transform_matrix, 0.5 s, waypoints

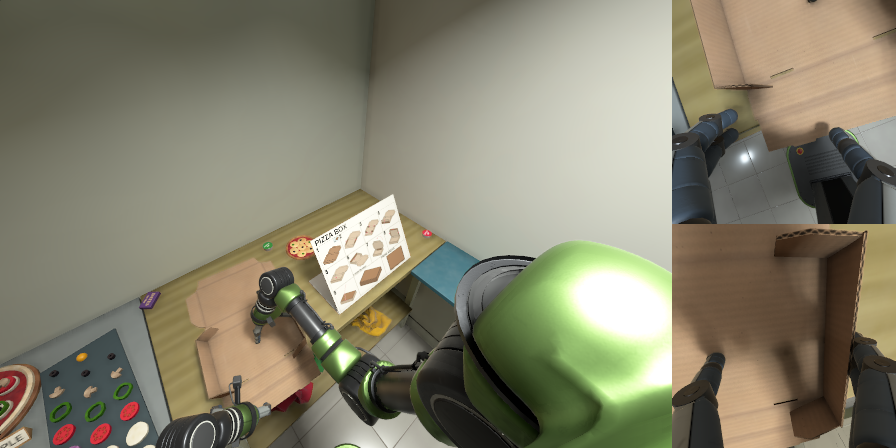R 539 -92 888, 2 -16 -99, 1 -99 16, 126, tips 0 -75 145, 12 74 147, -12 75 147. L 364 75 914, 41 2 -91, -37 -91 -19, 100, tips 0 59 145, 12 -58 147, -12 -58 147. Base. Head -33 41. Camera 99 -45 1700, 63 -41 -66, -54 -84 0
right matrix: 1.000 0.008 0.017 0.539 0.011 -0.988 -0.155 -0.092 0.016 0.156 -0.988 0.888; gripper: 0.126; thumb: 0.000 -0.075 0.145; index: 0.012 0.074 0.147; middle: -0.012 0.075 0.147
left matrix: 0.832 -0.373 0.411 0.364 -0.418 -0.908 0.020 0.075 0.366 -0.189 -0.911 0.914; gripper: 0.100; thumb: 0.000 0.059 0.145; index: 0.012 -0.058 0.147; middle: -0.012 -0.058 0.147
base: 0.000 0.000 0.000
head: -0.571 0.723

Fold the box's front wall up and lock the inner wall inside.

right matrix: 1.000 0.014 0.004 0.534 0.014 -0.971 -0.239 -0.097 0.000 0.240 -0.971 0.871; gripper: 0.116; thumb: 0.000 -0.057 0.151; index: 0.012 0.073 0.147; middle: -0.012 0.073 0.147
left matrix: 0.774 -0.444 0.450 0.345 -0.489 -0.872 -0.020 0.085 0.402 -0.205 -0.893 0.903; thumb: 0.000 0.060 0.146; index: 0.012 -0.057 0.146
